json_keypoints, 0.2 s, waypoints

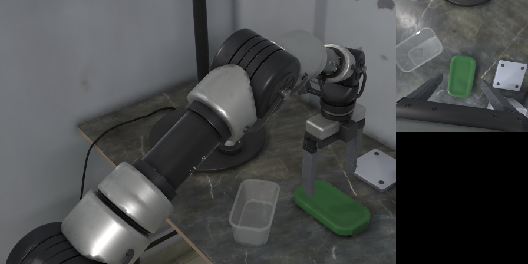R 651 141 92, 0 0 -100, 100 0 0, 118. Camera -75 -469 838, 45 70 -55, 82 -57 -6
{"arm": {"points": [650.4, 140.5, 211.8, 581.7, 140.5, 91.6, 719.7, 141.0, 92.0]}}

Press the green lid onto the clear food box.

{"arm": {"points": [650.7, 131.9, 202.8, 582.0, 131.6, 82.6, 720.0, 132.0, 83.0]}}
